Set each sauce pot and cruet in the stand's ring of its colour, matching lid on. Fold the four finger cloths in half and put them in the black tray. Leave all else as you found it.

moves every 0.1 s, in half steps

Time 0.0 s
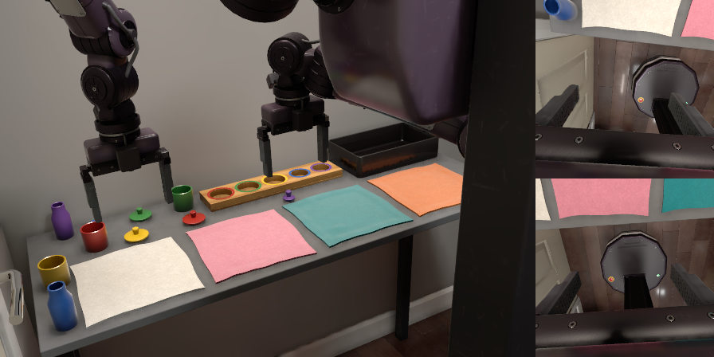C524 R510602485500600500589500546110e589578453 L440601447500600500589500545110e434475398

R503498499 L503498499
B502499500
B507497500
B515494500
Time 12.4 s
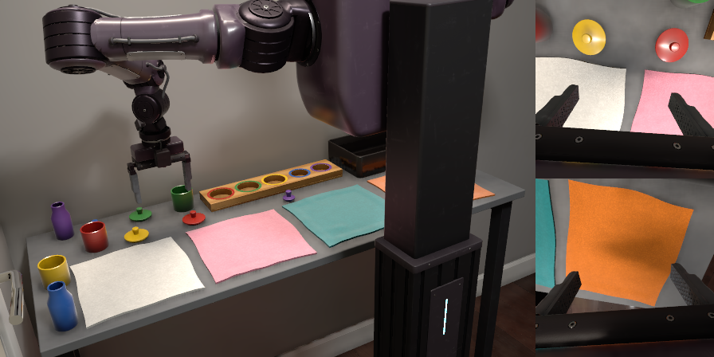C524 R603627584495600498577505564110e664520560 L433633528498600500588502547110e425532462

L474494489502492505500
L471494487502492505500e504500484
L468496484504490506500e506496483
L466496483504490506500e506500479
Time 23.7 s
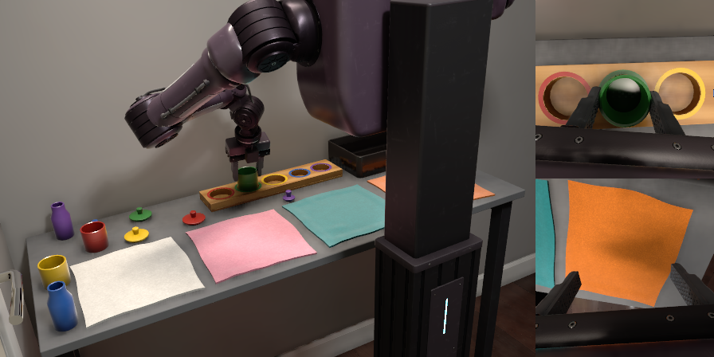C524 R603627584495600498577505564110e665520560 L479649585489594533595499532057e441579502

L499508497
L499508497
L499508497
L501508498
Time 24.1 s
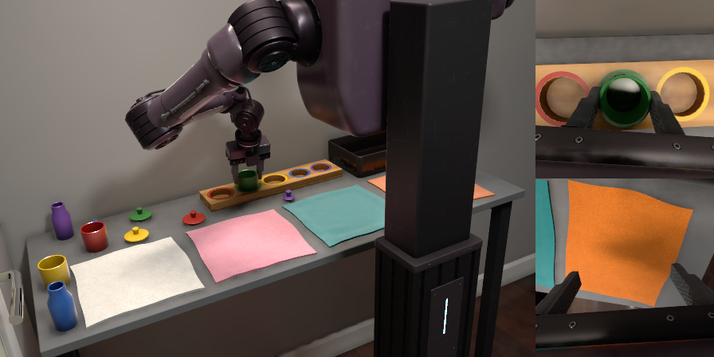C524 R603627584495600498577505564110e665520560 L479651585489594533595499532057e441580502

L499508497
L499498497
hold
hold
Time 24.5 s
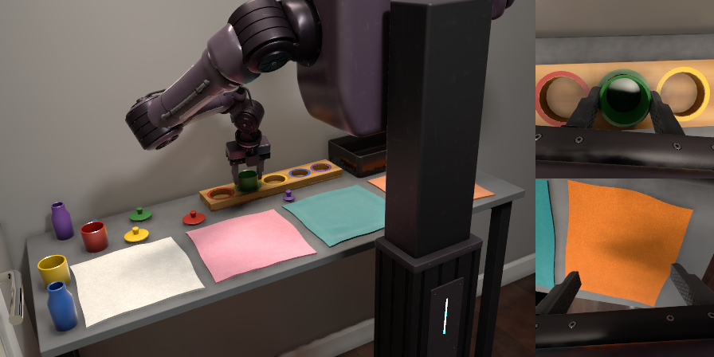C524 R603627584495600498577505564110e665520560 L479651585489594533595499532057e441580502

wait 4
L499500497
L499504497
L499506497
L499508497500500500500
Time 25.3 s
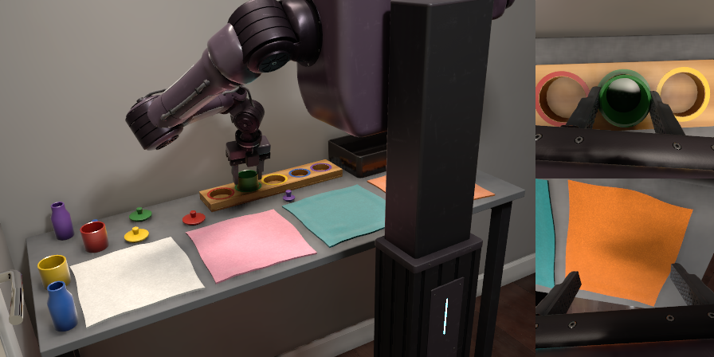C524 R603627584495600498577505564110e665520560 L479651585489594533595500532057e441580502

hold
L498500499
hold
hold
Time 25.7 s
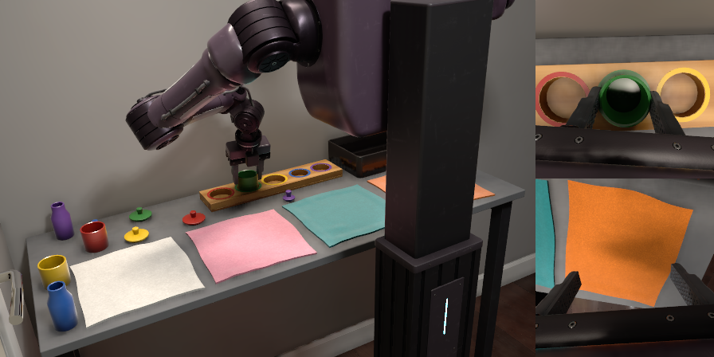C524 R603627584495600498577505564110e665520560 L478651586489594533595500532057e441580502

hold
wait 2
L500500496500500500517
hold
hold
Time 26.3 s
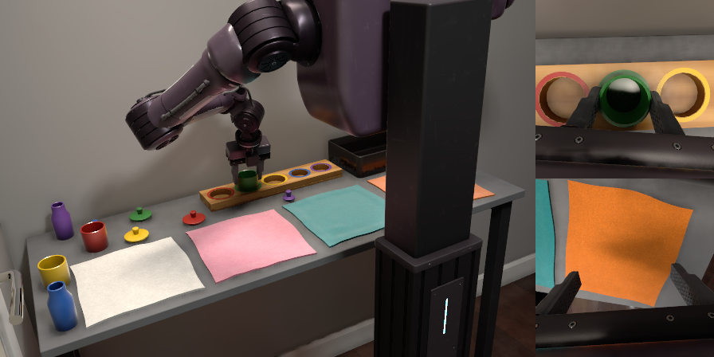C524 R603627584495600498577505564110e665520560 L479652585489594533595500532060e441580502

hold
hold
hold
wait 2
L501488498
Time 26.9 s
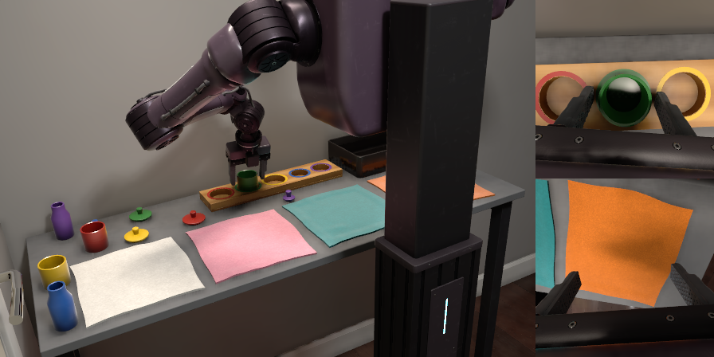C524 R603627584495600498577505564110e665520560 L479651585489594533595500532074e441580502

L500476496
L501458494
L497442487e488474514
L476442472500496500500e466446501
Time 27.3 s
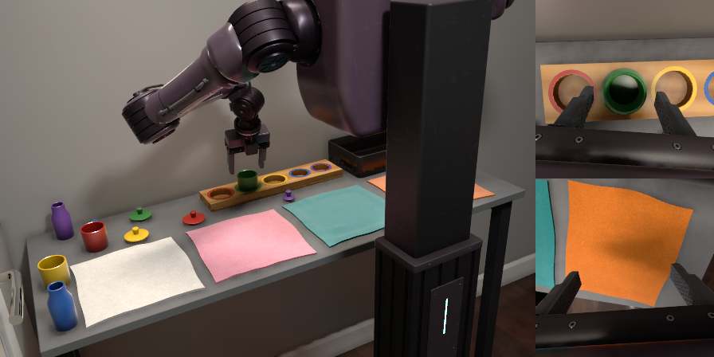C524 R603627584495600498577505564110e665520560 L479643584489594533595500532074e439577503

L450452457500492500500e452426480
L436464449498492499500e452434457
L428474447498492499500e465456441
L425480448500490500500e472468432
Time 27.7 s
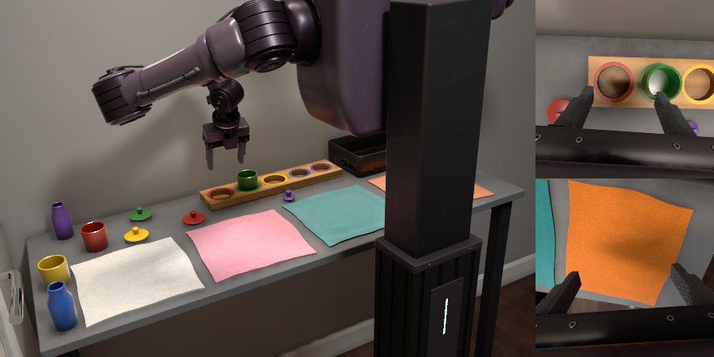C524 R603627584495600498577505564110e665520560 L464634573487594532592500539074e430564494

L427484449500490500500
L428488447500490500500
L426494446500490500500
L426498446500490500500
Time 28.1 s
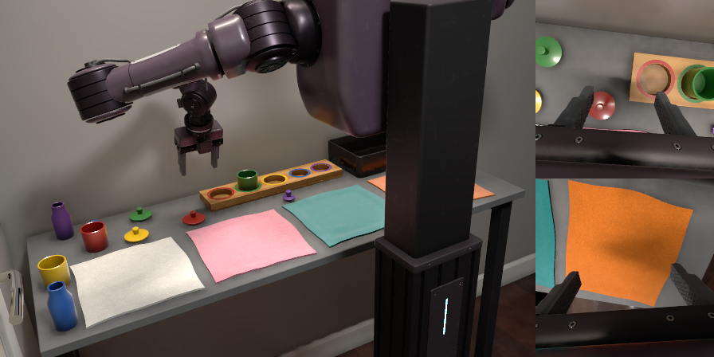C524 R603627584495600498577505564110e665520560 L447632562484594531589500546074e425557477

L429498446500490500500
L428498443500490500500
L427500445500492500500
L429500446500492500500
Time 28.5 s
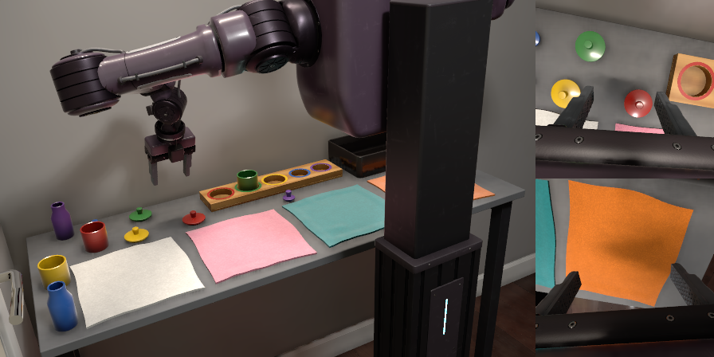C524 R603627584495600498577505564110e665520560 L433632551483594530586500552074e426549461

L430502444500490500500
L430502444500490500500
L430502444499490502500
L430504444499490502500
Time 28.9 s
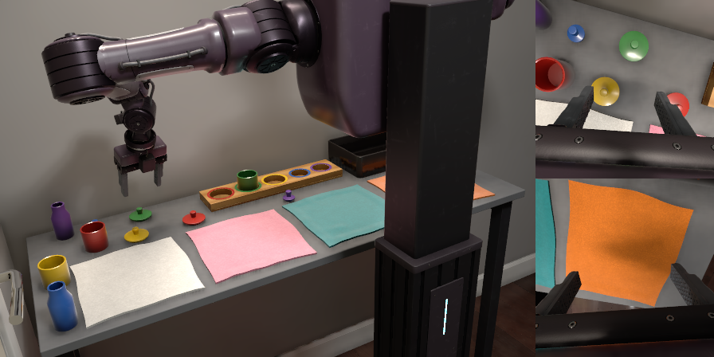C524 R603627584495600498577505564110e665520560 L415633538480594528581500559074e428541450

L430506444500490500500
L430506444500490500500
L432506445500490500500
L439506448500492500500
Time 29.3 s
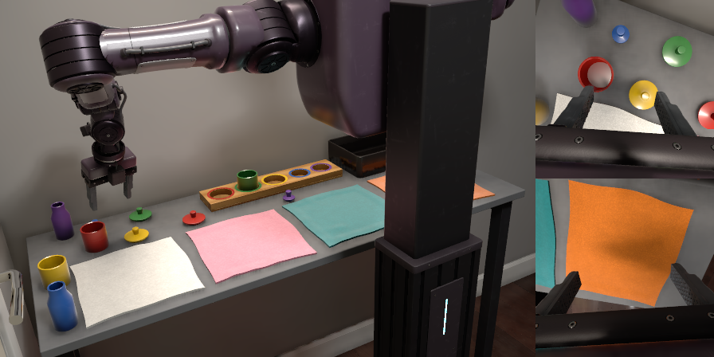C524 R603627584495600498577505564110e665520560 L400634526478594526576500565074e431535443

L449506456500494500500
L465506468500494500500
L480502483
L493500492
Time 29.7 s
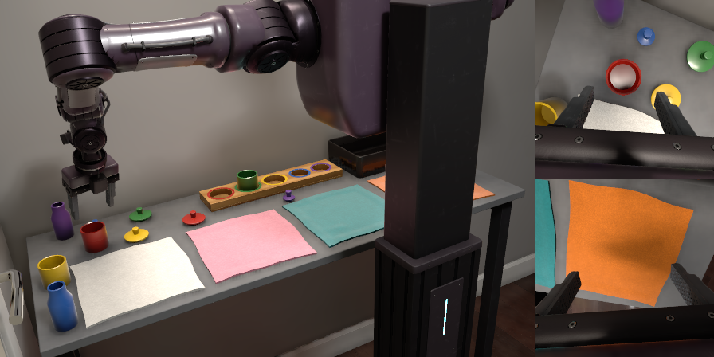C524 R603627584495600498577505564110e665520560 L393636520478594526574500567074e432533442

hold
hold
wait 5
L502504501
L501512503
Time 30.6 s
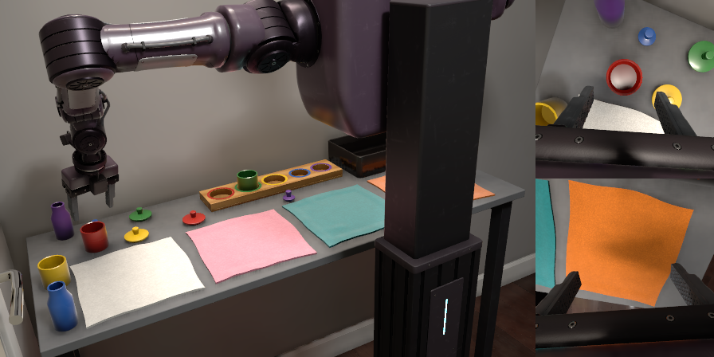C524 R603627584495600498577505564110e665520560 L393636520477594525574500567074e432533442

L497524505
L493534510
L490544511
L490548511
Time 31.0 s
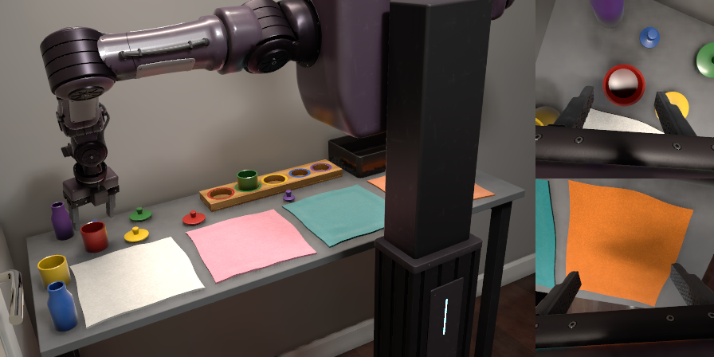C524 R603627584495600498577505564110e665520560 L391645522478594525574500567074e430538446

L490544511
L493536510
L496526507
L499514502
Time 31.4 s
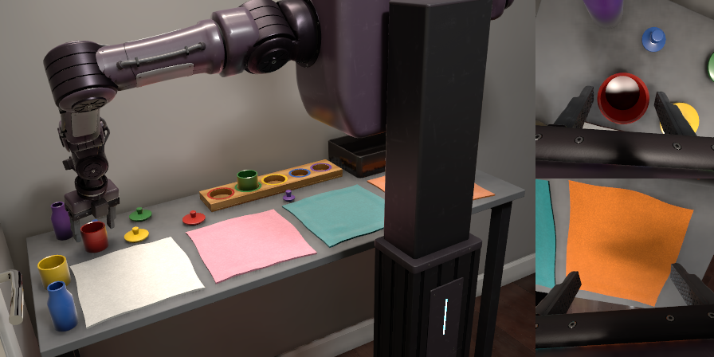C524 R603627584495600498577505564110e665520560 L389653524478594525574500567074e428544450

L500504500
hold
hold
hold
L501498498499500502496
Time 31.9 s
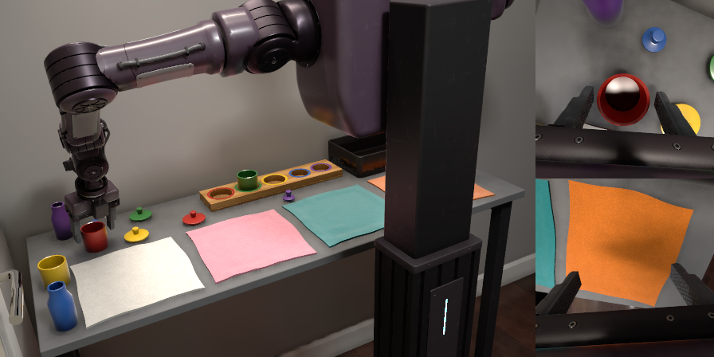C524 R603627584495600498577505564110e665520560 L389653525477594525574500567074e428544450

hold
hold
hold
L503500499502500501496
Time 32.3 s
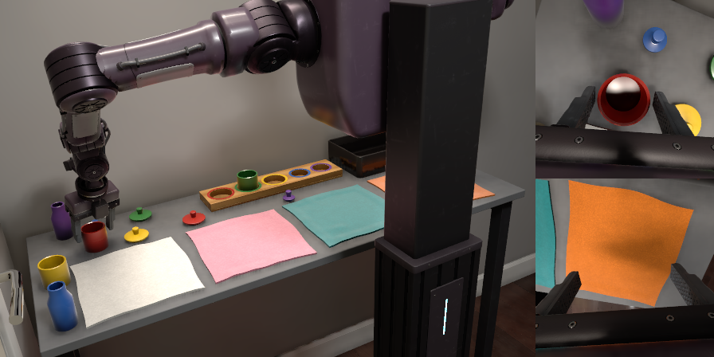C524 R603627584495600498577505564110e665520560 L389653525477594525574501567067e428544450

hold
L501498498500500500496
hold
L503498499500500500496
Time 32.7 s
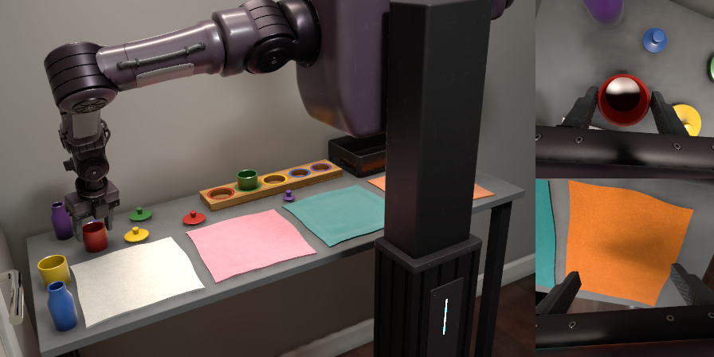C524 R603627584495600498577505564110e665520560 L389653525477594525574500567063e428544450

hold
L503498499500500500496
hold
L503498499500500500496
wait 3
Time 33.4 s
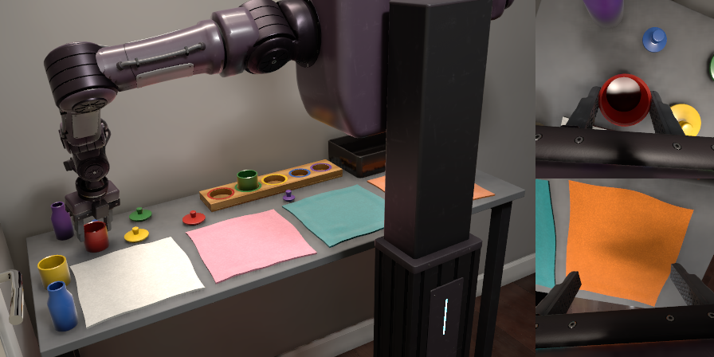C524 R603627584495600498577505564110e665520560 L389653525477594525574500567057e428544450

L503490499
L505480503
L510462507
L519450512
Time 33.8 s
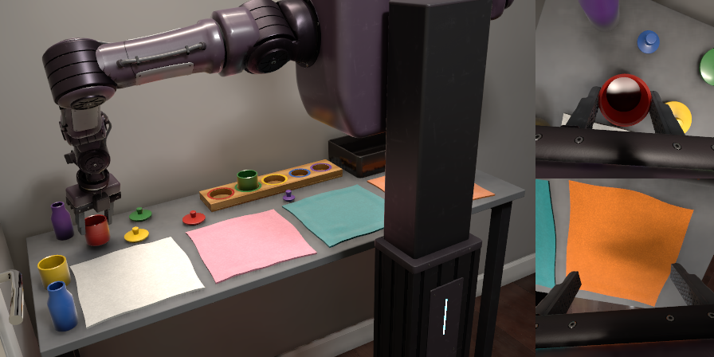C524 R602627584495600498577505564110e665520560 L390648526477594525574500567057e429542449

L534452522500504500500
L551464533500506500500
L559476542500508500500
L563486544500510500500
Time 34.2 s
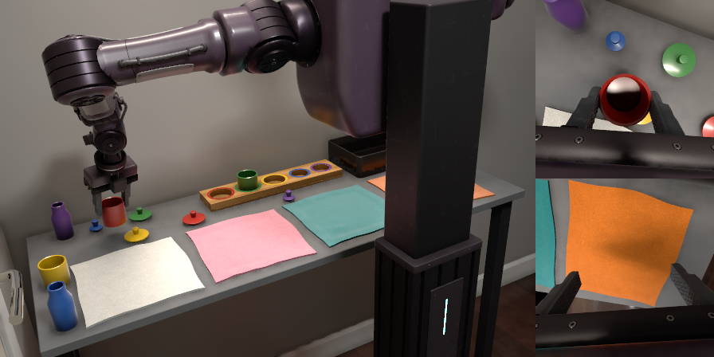C524 R603627584495600498577505564110e665520560 L401641534478594526578501563057e429541449

L565492545500510500500
L567494545500510500500
L567494545500510500500
L565496545501510498500e492522534
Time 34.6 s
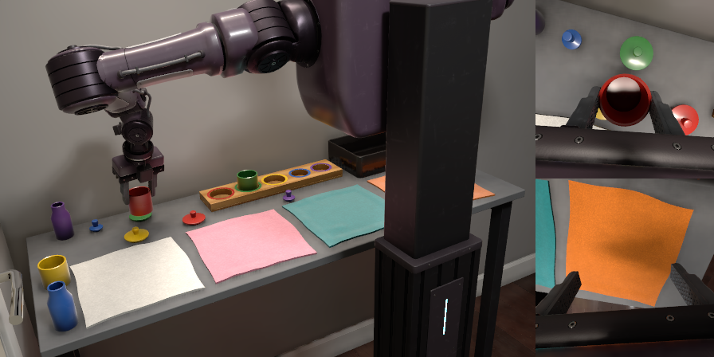C524 R603627584495600498577505564110e665520560 L416640544480594528582500557057e427546454

L565496545501510498500e492520538
L565496545502508501500
L568500544500510500500
L565500545500510500500
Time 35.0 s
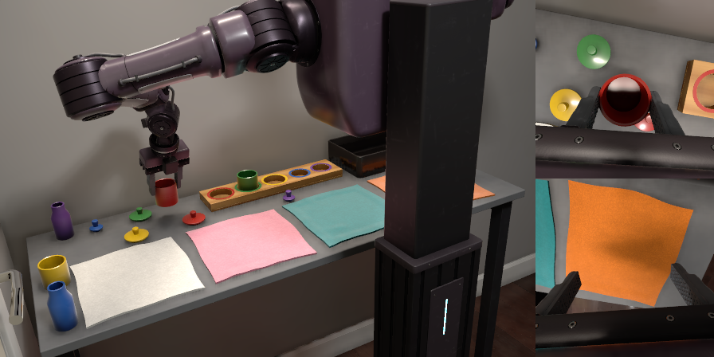C524 R603627584495600498577505564110e665520560 L430640554483594530586500550057e426551463

L565498545500510500500
L565498545500510500500
L565500545500510500500
L565500545500510500500
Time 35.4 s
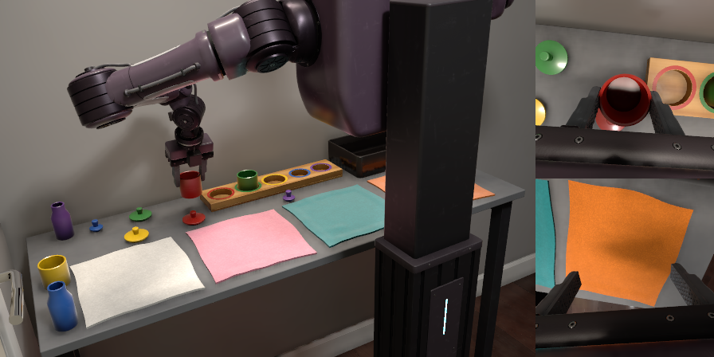C524 R603627584495600498577505564110e665520560 L444640564485594531590500544057e426559474

L565500545500508500500
L564504542502508501500
L556512535502506501500
L544516529500504500500e512518547
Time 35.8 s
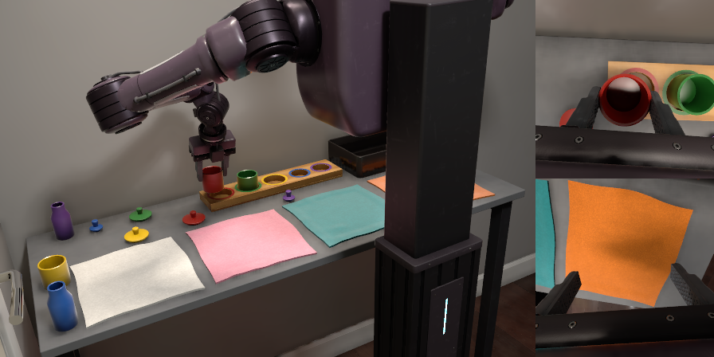C524 R603627584495600498577505564110e665520560 L456642573486594532592501539057e429565486

L529516517500504500500
L516512508
L506508501
hold
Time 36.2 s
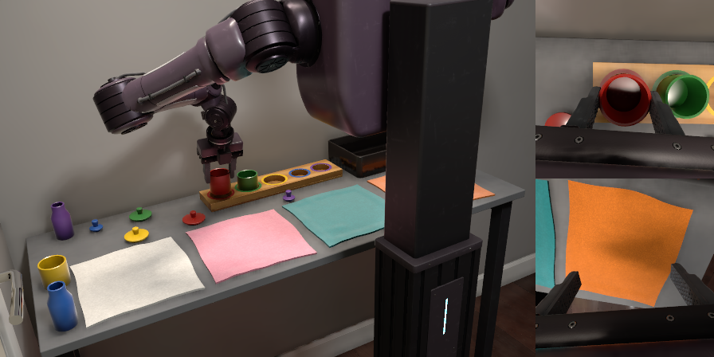C524 R603627584495600498577505564110e665520560 L460645576486594532593501538057e430567491

hold
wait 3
L497498496
hold
hold
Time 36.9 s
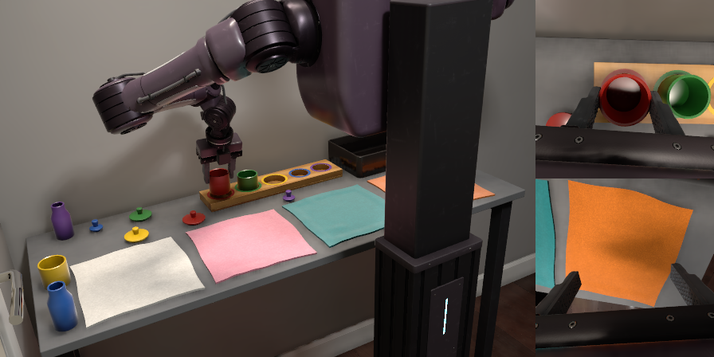C524 R603627584495600498577505564110e665520560 L460645576486594532593501538057e430567491

hold
L501500498
L501504498
L501508498
L501510498
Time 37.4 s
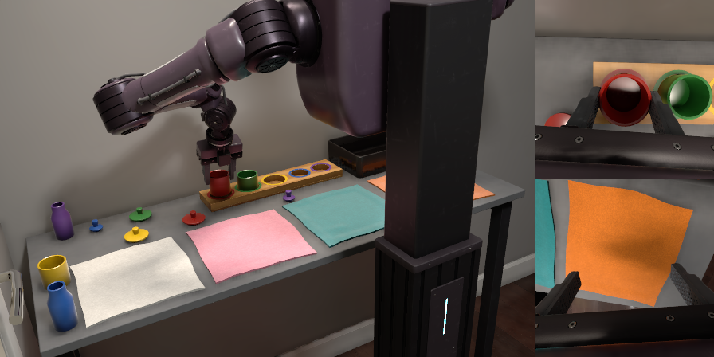C524 R603627584495600498577505564110e664520560 L460646576486594532593501538057e430568491

L501510498
L501510498
L501510498
L499508497
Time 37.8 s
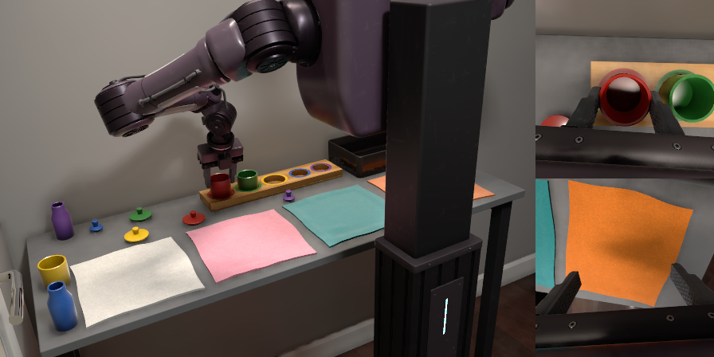C524 R603627584495600498577505564110e664520560 L460649576486594532593501538057e431569491

L499508497
L499510497
L501510498
L499510497
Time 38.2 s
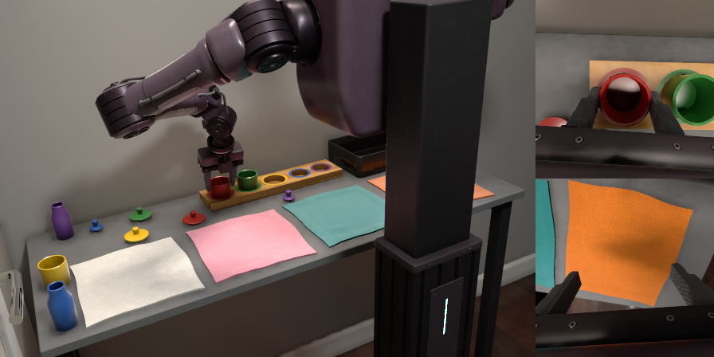C524 R603627584495600498577505564110e665520560 L460651576486594532593501538057e431570490

L499506497
L499498497
hold
hold
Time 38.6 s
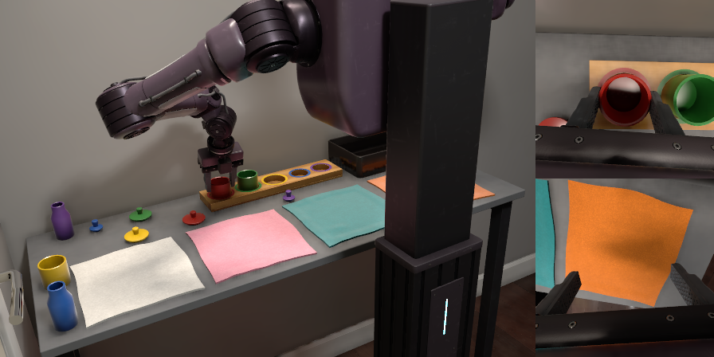C524 R603627584495600498577505564110e665520560 L460651576486594532593500538057e431570490

hold
hold
hold
L502498496500500500515
hold
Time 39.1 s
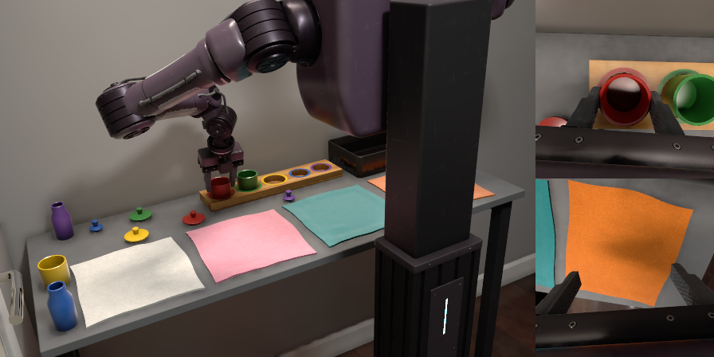C524 R603627584495600498577505564110e665520560 L460651576486594532593501538057e431570490

hold
hold
hold
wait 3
L499490497
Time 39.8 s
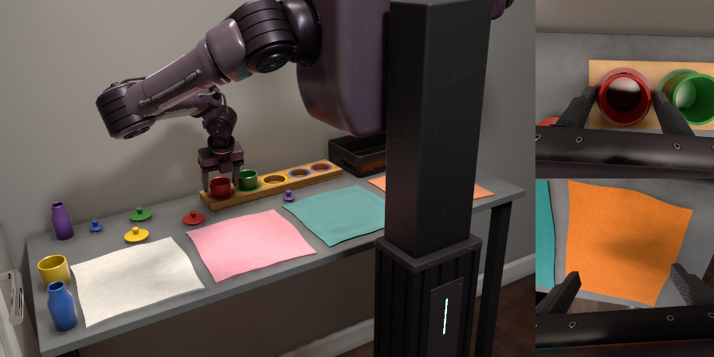C524 R603627584495600498577505564110e665520560 L460651576486594532593501538072e431570490

L500478496
L501458494
L499442488500498500500
L484440469500492500500
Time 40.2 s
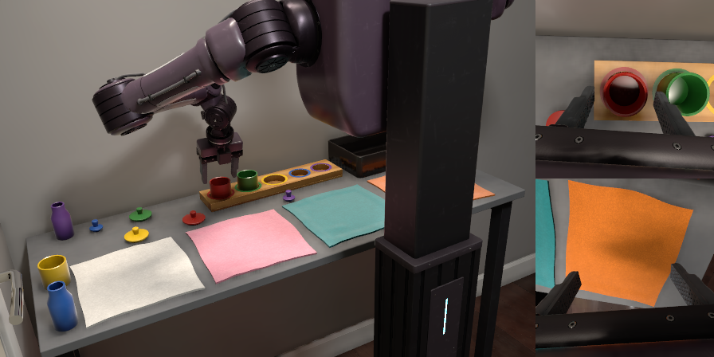C524 R603627584495600498577505564110e665520560 L460643575486594532592501538072e430567490

L465446450501486498500
L450456440501480498500
L443468437498478499500
L439476435498478499500
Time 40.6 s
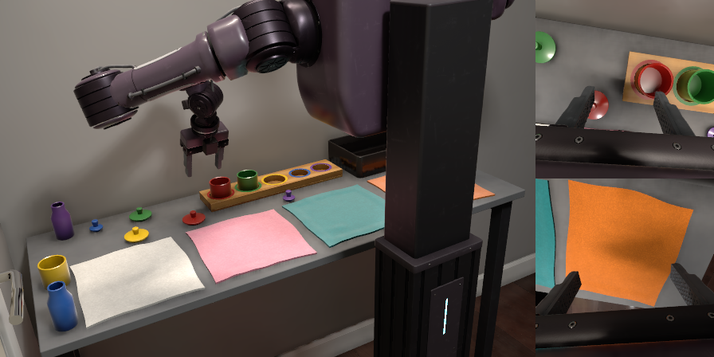C524 R603627584495600498577505564110e665520560 L450633563483594530586500551072e426560478

L439482435500478500500
L439486435500478500500
L437488434500476500500
L440492433500476500500
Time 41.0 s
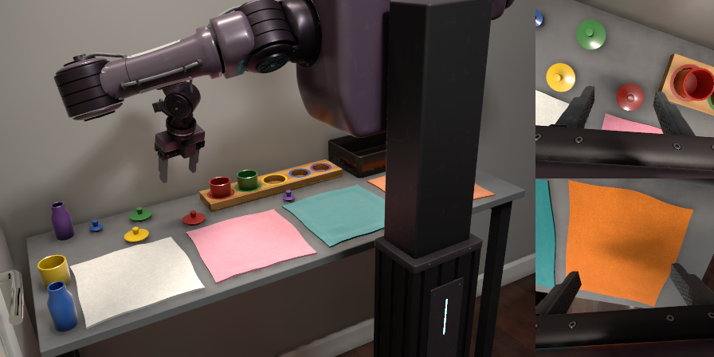C524 R603627584495600498577505564110e665520560 L437630548478594526576500565072e426551462

L441498431500478500500
L441500431500478500500
L439500430500476500500
L442500430500476500500
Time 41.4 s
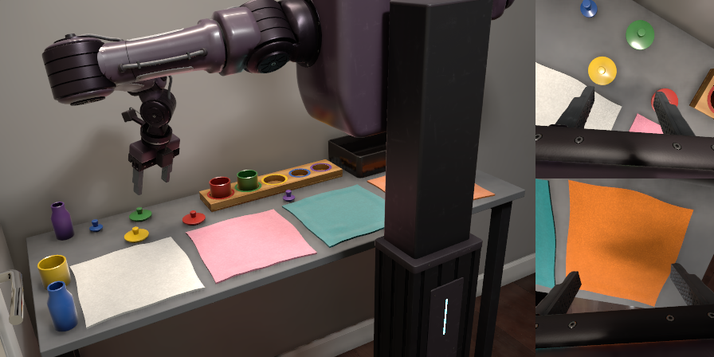C524 R603627584495600498577505564110e665520560 L423630533474594522563500578072e429540449

L442500430500478500500
L442502430500478500500
L443502432500478500500e520472465
L443504431500476500500e519476472
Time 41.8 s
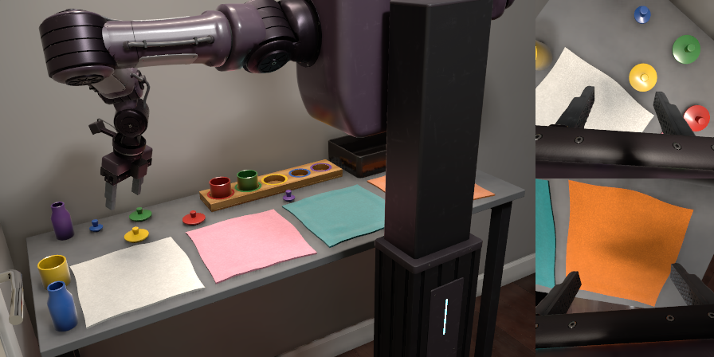C524 R603627584495600498577505564110e665520560 L410630518470594517549500587072e434531440

L443506432502476501500
L444508429500478500500
L444508429500478500500
L443510431500478500500
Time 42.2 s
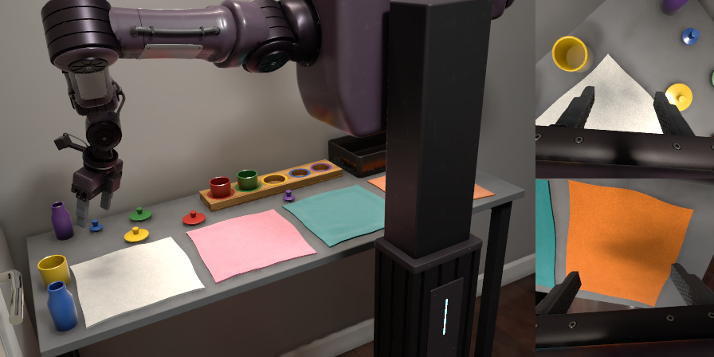C524 R603627584495600498577505564110e665520560 L397632503468594512532499595072e437525435

L445512431500478500500
L451512437500480500500
L460512446499482502500
L472508463499488502500
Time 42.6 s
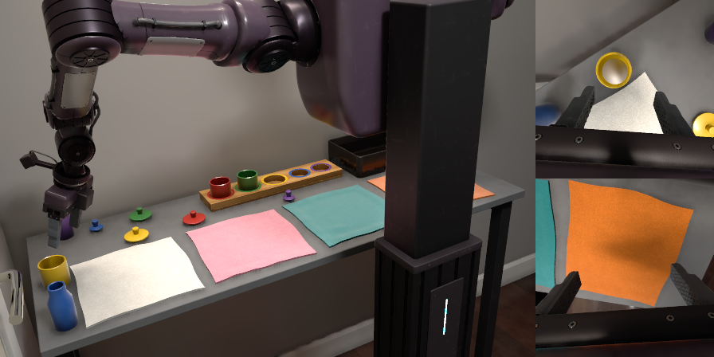C524 R603627584495600498577505564110e665520560 L386635489466594506517500599072e439523434

L484504478500494500500
L494500490500496500500
hold
hold
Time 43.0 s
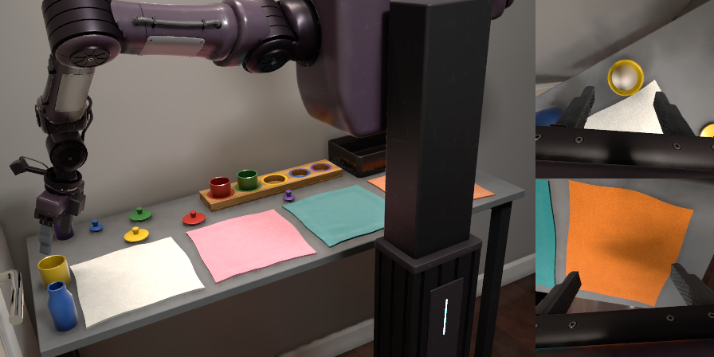C524 R603627584495600498577505564110e665520560 L383636486466594505514500599072e439523434

hold
hold
L504500500
hold
L504498500
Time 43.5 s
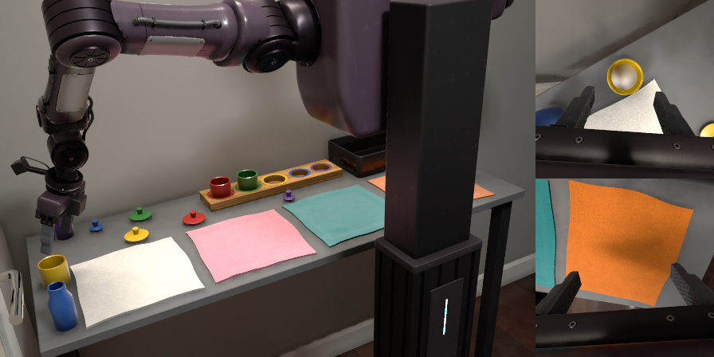C524 R603627584495600498577505564110e665520560 L384636487466594505514500599072e439523434

hold
hold
hold
L498504499
L496512498
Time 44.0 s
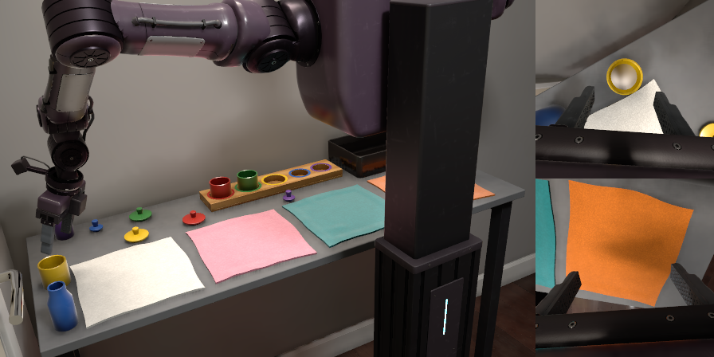C524 R603627584495600498577505564110e665520560 L384636487466594505514500599072e438524434

L493524501
L488534501
L486542502
L482546500
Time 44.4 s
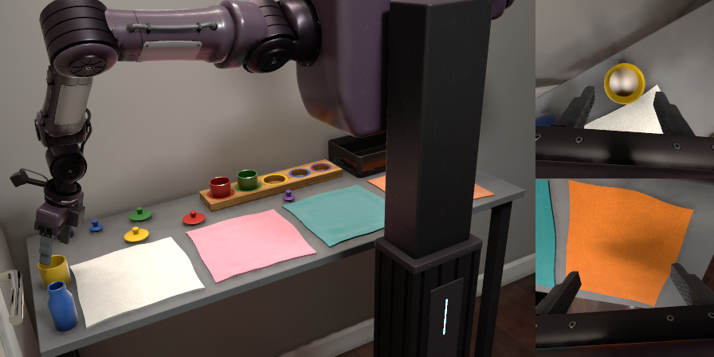C524 R603627584495600498577505564110e665520560 L381644487466594505514500599072e435528437

L484544501
L487538500
L491524500
L496514500
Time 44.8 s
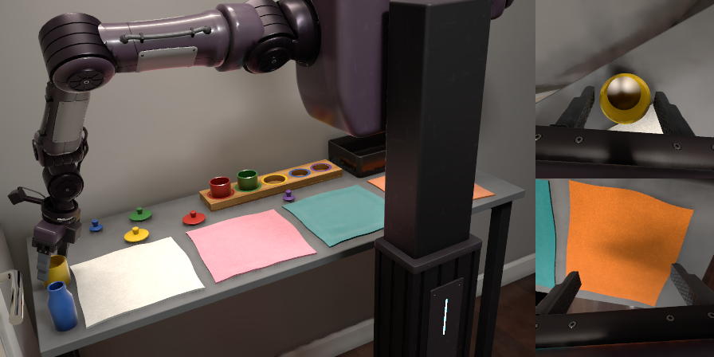C524 R602627584495600498577505564110e665520560 L378652487467594505514500599072e432533441

hold
L503500499
hold
hold
L501498498500502500496
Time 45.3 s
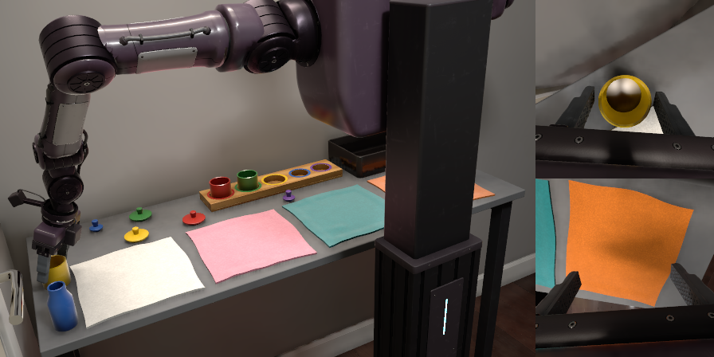C524 R603627584495600498577505564110e665520560 L377653488466594505514500599072e432534442

hold
hold
hold
hold
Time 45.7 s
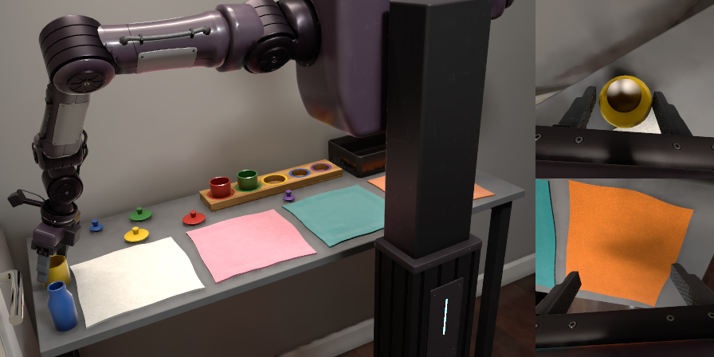C524 R603627584495600498577505564110e665520560 L377654487467594505515500599068e432534442

L503498499500500500496
hold
L503498499500500500496
hold
